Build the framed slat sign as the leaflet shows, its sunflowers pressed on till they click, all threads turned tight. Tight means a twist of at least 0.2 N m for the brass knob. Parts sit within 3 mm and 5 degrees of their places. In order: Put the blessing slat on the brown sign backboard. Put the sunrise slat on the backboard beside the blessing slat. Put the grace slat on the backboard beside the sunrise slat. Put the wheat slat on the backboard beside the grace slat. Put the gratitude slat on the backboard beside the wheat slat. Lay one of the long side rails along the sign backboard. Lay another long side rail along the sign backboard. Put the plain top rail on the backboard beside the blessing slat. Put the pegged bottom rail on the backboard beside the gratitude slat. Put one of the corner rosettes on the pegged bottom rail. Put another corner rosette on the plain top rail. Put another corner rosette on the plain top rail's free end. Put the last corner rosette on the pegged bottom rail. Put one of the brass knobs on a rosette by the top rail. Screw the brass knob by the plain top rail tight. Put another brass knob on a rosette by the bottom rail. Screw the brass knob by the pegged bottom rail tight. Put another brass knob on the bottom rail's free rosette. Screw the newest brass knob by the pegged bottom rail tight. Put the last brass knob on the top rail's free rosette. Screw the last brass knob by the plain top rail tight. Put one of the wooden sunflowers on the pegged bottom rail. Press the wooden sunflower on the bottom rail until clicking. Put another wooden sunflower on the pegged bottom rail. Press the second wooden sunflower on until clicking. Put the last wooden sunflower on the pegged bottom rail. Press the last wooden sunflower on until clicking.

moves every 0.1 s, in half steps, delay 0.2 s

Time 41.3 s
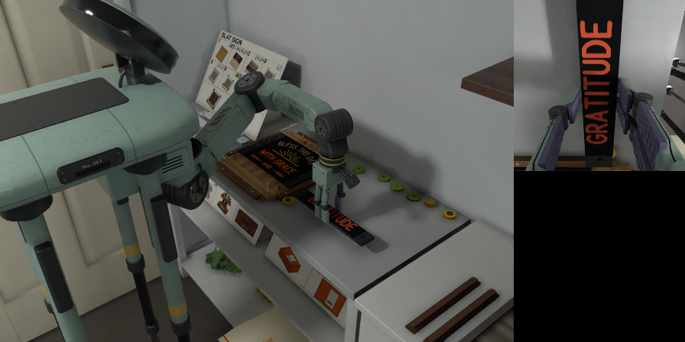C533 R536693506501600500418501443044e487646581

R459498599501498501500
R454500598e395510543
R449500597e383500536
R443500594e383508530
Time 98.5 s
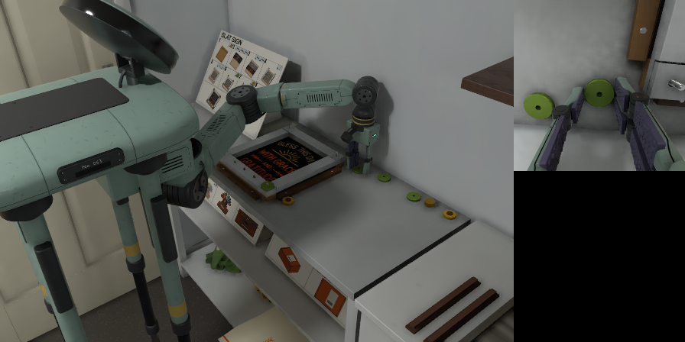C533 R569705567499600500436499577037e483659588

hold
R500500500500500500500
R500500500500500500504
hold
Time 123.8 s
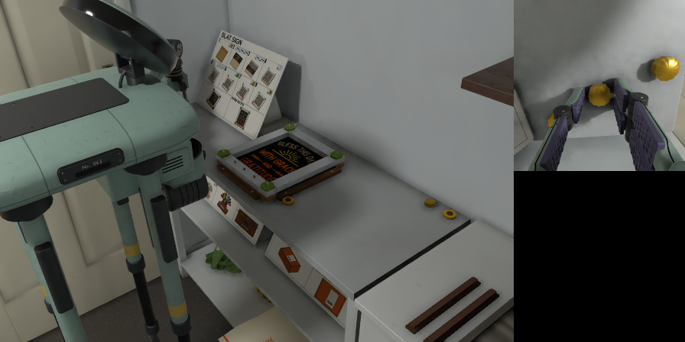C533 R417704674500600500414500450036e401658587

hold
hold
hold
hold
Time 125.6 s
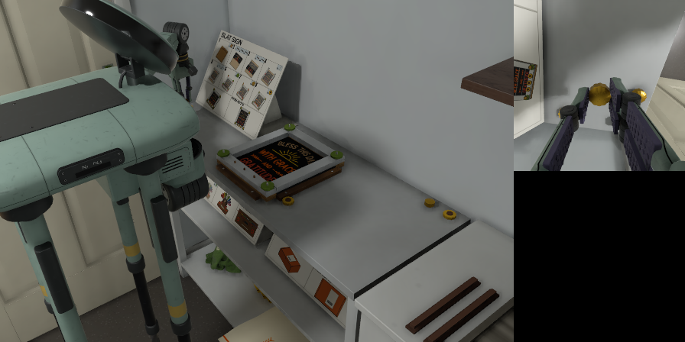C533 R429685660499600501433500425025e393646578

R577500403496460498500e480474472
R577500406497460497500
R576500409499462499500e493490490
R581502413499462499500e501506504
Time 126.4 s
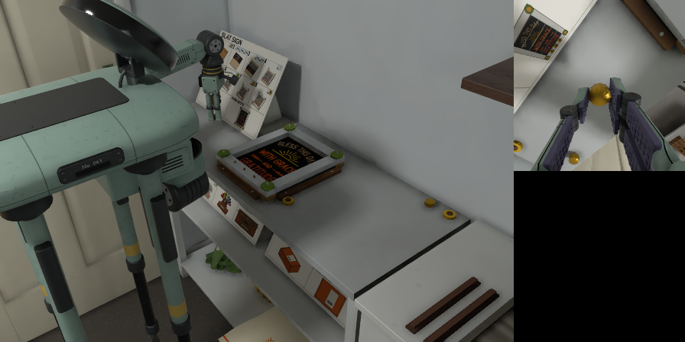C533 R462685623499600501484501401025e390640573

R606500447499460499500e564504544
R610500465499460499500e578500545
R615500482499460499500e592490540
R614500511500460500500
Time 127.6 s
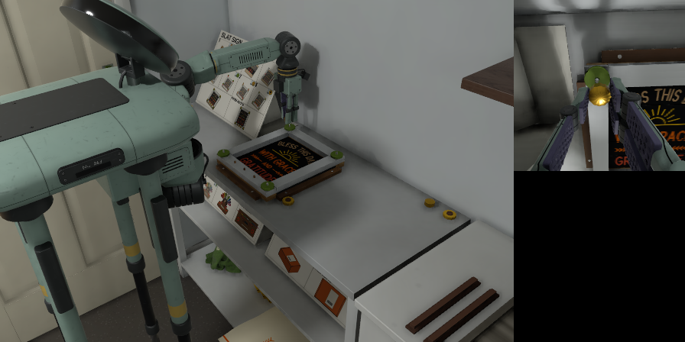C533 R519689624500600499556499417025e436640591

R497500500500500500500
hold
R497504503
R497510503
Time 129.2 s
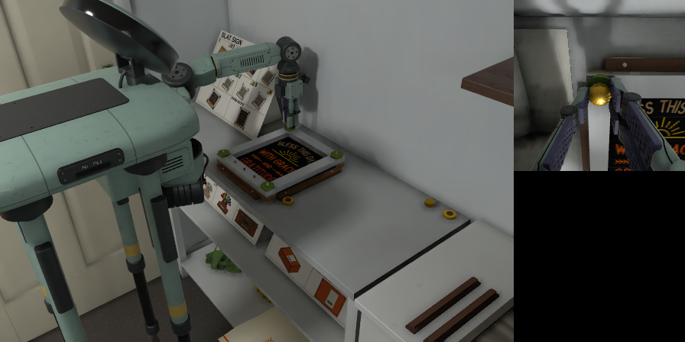C533 R519693625500600499557499418025e435641592

hold
R500500500501500501500
R501502501506500503500
R503502500508486506500e508500500
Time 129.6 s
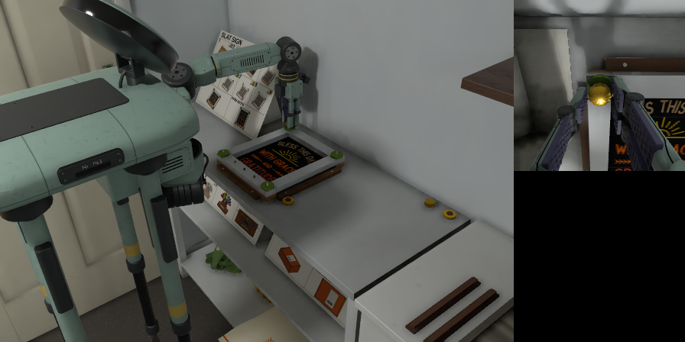C533 R519693625500600499557499418030e435641592

R501500499507454504500e504510504
R500500500504426499500
R499500501503414497500
R500500500503412497500e500498497
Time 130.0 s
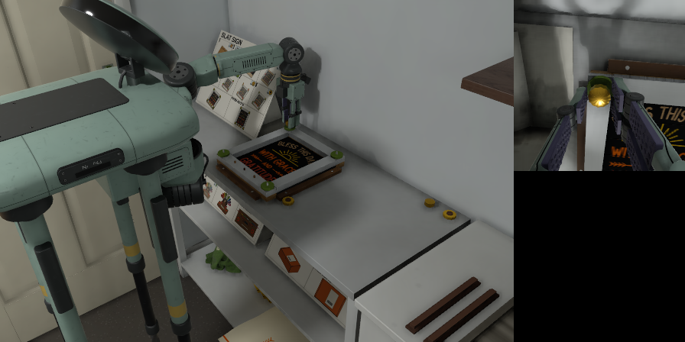C533 R519693625497600503573505432030e436642592

R501500499503412497500e500510503
R500502500502424496500
R499498501500456497500
R500498500500502500490
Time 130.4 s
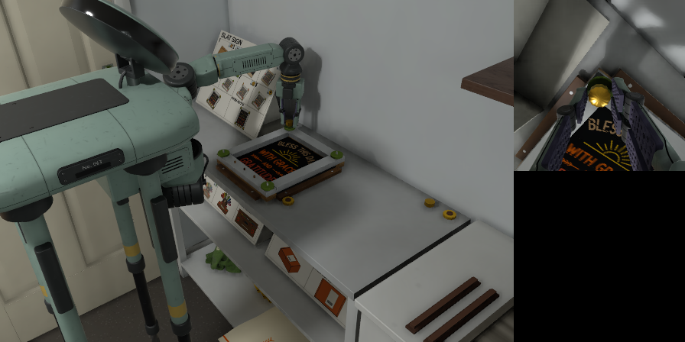C533 R519693625497600504599503487030e436642592

R500500500500558503500
R500502500498598504500
R500502500496614504500
R500500500496616504500
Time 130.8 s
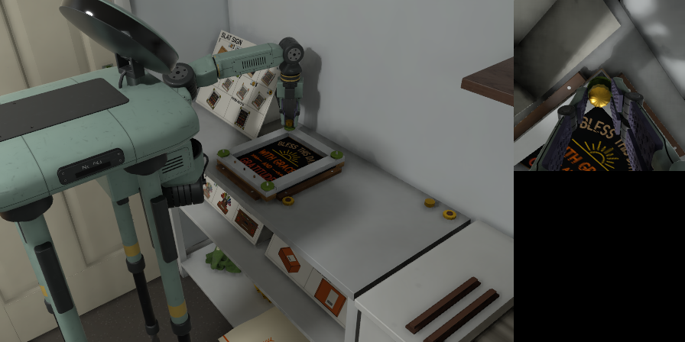C533 R519693625498600504596503473026e436643593

R500500500497616506500
R500502500497616506492
R500502500496616504500
R499502501496618504500
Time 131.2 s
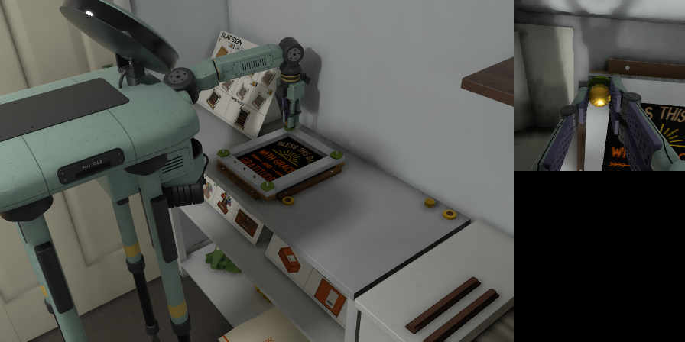C533 R519693625497600504546505411025e437647594

R499500501497616503500
R499500501496614504500
R500500500497616506500
R500500500497618506500e501494499
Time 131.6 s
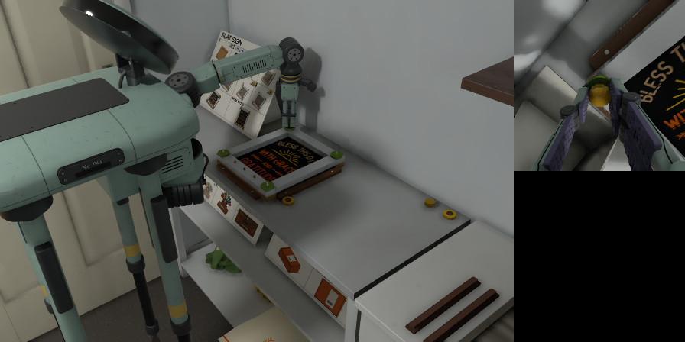C533 R519693625498600504466503406025e437651595

R499500501497616506500
R499500501497616506500
R499500501497616506500
R499500501497616506500e501496499
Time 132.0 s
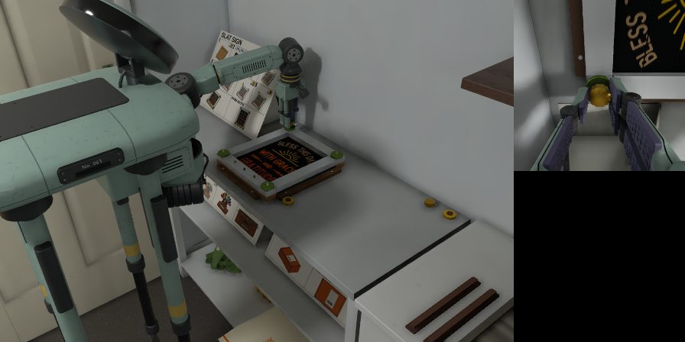C533 R519693625498600504408500461025e436651595

R499500501497616506500e502484496
R499500501498614507500
R499500501498618507500
R499500501498600507510
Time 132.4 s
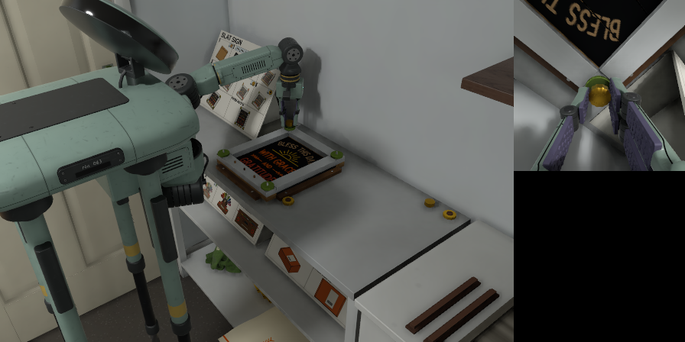C533 R519693625499600503409497541025e436651595

R499500501500556503506
hold
R500500500500502500500
hold
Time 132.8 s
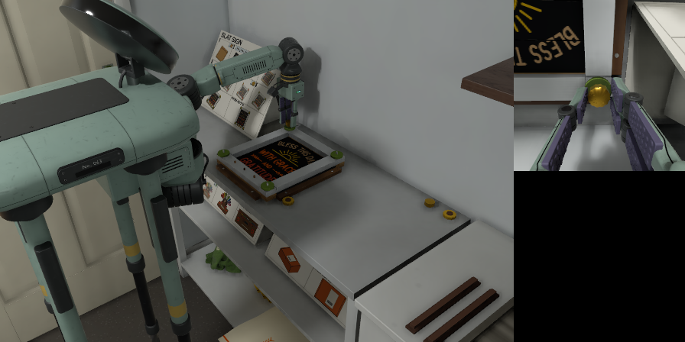C533 R519693625498600503444496583031e436652596

hold
R500500500501454499500
R500500500503410497500
R500500500503386497500
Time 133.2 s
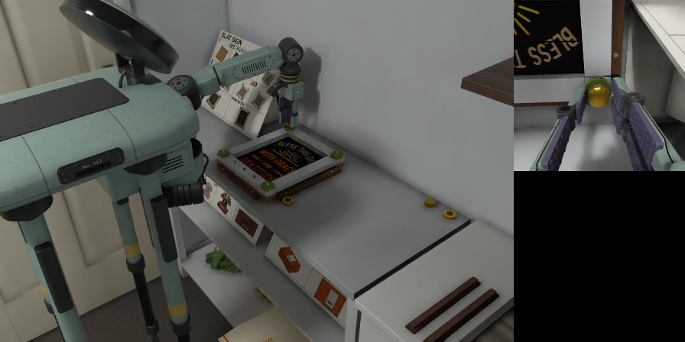C533 R519693625498600503443496582031e437652596

R500500500503384497500
R500500500504382496500
R500500500504382496500
R500500500503384494500
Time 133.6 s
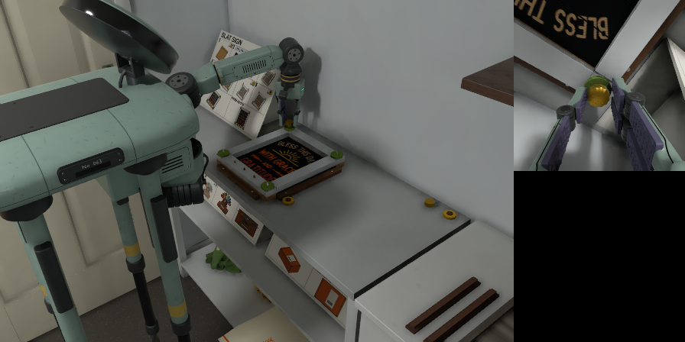C533 R519693625497600503402496517031e437649595

R500498500503384494500
R500500500503384494500
R500500500503384497500
R500500500503384497500e500472489
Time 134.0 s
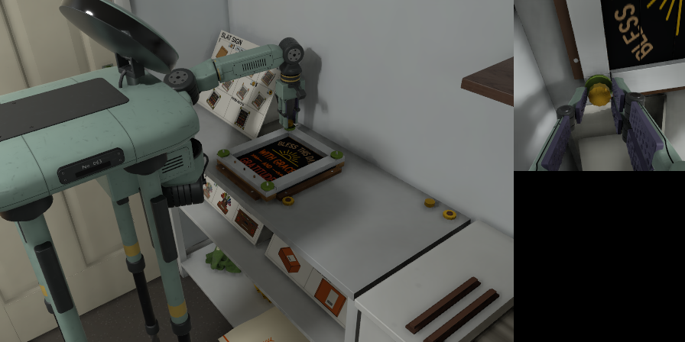C533 R519693625497600504421500439031e436645593

R501500499503382494500
R500498500503384494500e497494497
R500500500504386496500e499504501
R500502500503386497500
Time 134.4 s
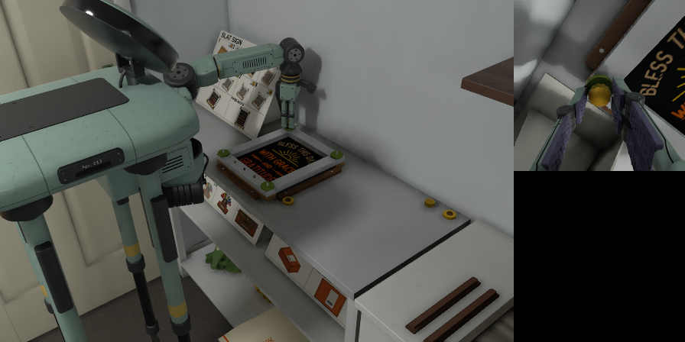C533 R519693625497600504492503400031e436641592

R500500500503384497500e501496499
R500498500503384494500e499504501
R500500500503386494500
R500500500503386497500e500502500
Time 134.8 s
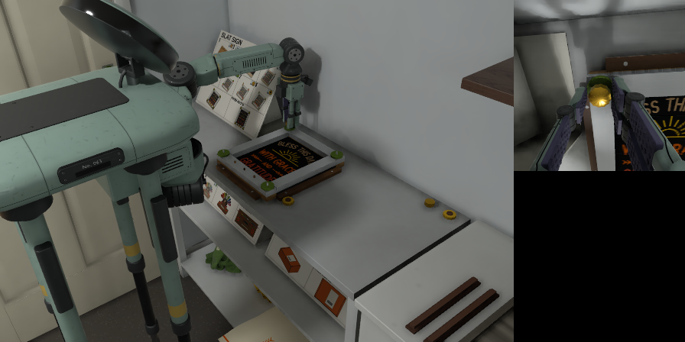C533 R519693625497600503568504427031e436641592

R500498500503392497500e500506503
R500502500503430497500
R499500501501480499489
R500500500499542501500
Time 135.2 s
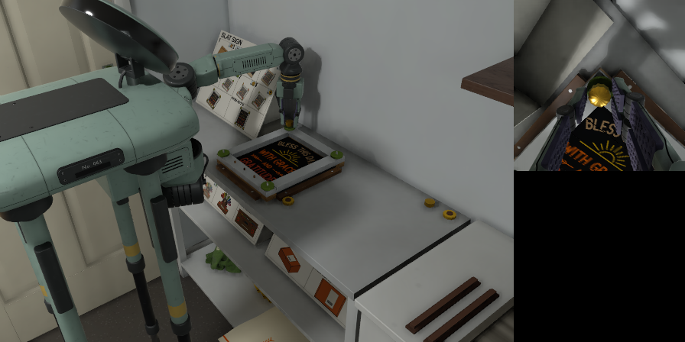C533 R519693625497600503600503494031e436641592

R500500500497588503500
R499502499497610506500
R499502499497616506500
R499500499497618506500
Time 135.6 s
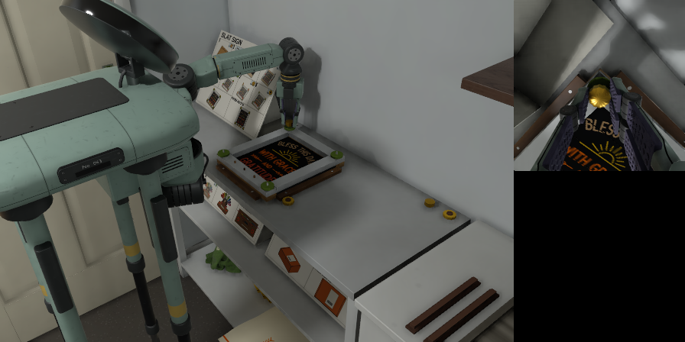C533 R519693625498600504592503460026e436644593

R497500500497616506490
R497500500497616506500
R497500500497614506500
R497500500496614504500
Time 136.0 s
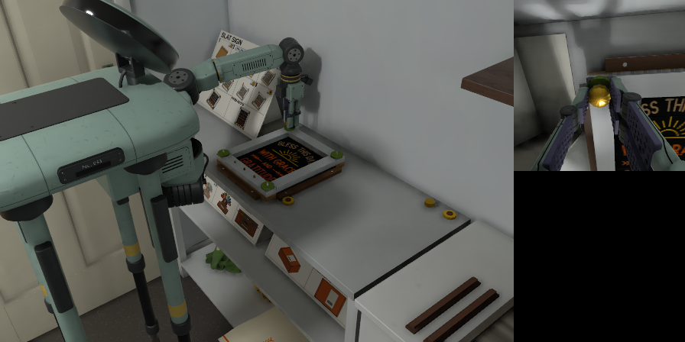C533 R519693625498600504532504405026e436648594

R497500500496616504500
R499500501497614506500
R499500501497618506500e503502500
R499500501497618506500e500492497
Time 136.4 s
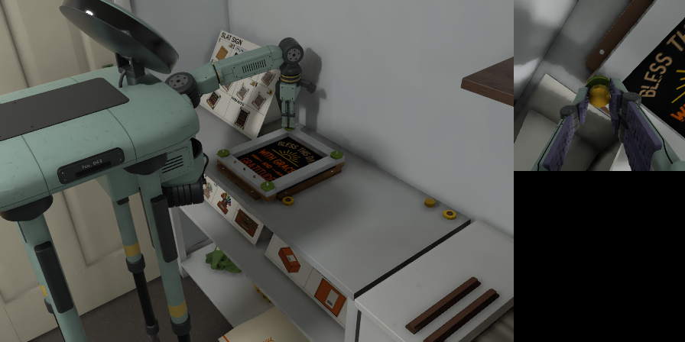C533 R519693625498600503453502412025e437651595

R499500501497614506500
R499500501497614506500
R499500501497616506500
R499500501497616506500e500490497
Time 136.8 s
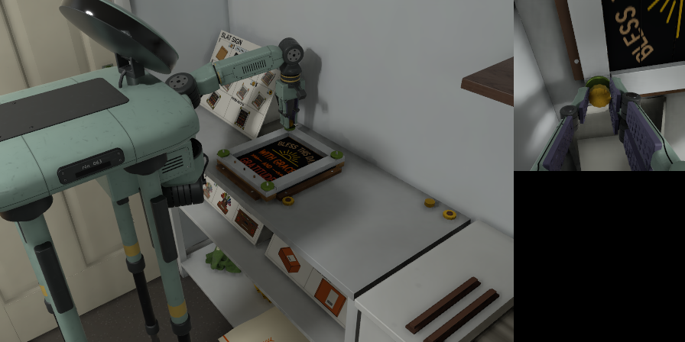C533 R519693625498600503403499475025e437652596

R499500501498614504500
R499500501498616504500
R500500503498610504510
R500500503498570504506
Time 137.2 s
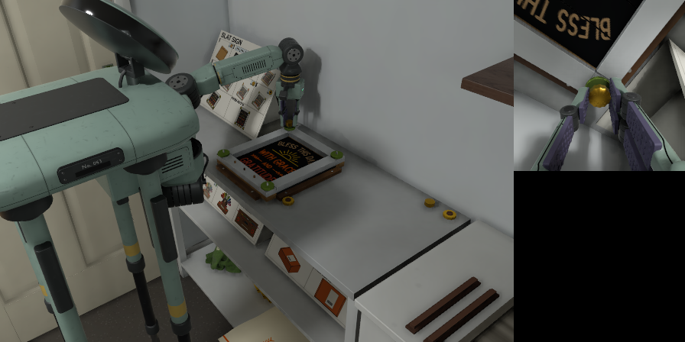C533 R519693625498600503416497554025e436652596

R500500500500528503500
hold
hold
hold
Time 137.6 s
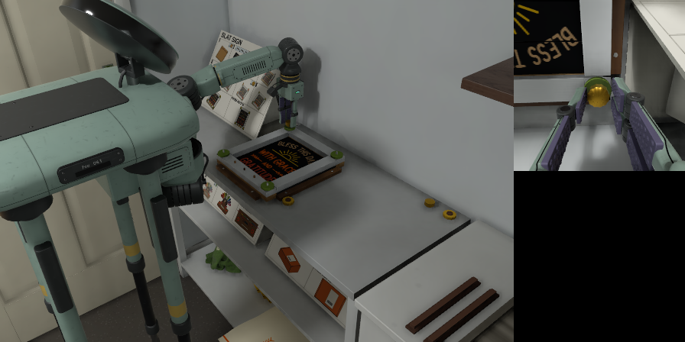C533 R519693625498600503445496584031e437653596

R500500500501454499500
R500500500503408497500e497480494
R500500500503386497500
R500500500502384496500
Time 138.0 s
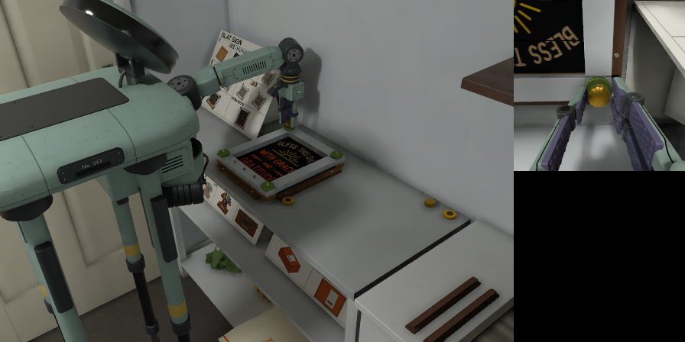C533 R519693625497600503429496570031e437651595

R500500500503386494500
R499500501504386496500
R500500500504382496500
R500500500503384494500
